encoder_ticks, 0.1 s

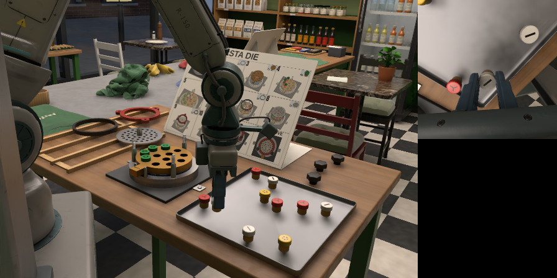R joints 51 25 -38 132 30 31 -10, 101 -363 57, 0 0 -100, -98 21 0, 22. Torso joints 541. Base. Camera -528 -142 437, 89 -28 -36, -29 -96 3
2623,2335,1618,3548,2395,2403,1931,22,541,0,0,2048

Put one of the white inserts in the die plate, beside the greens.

2508,2305,1582,3516,2335,2475,2046,0,540,0,0,2048
